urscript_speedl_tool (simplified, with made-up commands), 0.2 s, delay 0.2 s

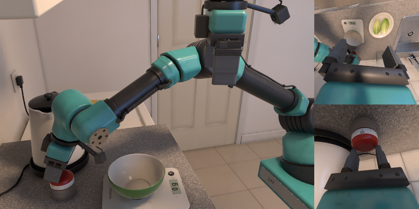R -269 444 572, -37 93 0, 1 0 -100, 45. L 113 137 470, 0 100 0, -5 0 -100, 94. Camera 1432, 0 41 91, 100 0 0

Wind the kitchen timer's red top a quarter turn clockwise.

right: speedl(in_tool([-0.002, -0.010, 0.000, 0.27, 0.02, 0.67]), a=5)
right: rq_move(134)
left: speedl(in_tool([0.000, 0.000, 0.000, 0.00, 0.00, 0.00]), a=5)
left: rq_move(0)
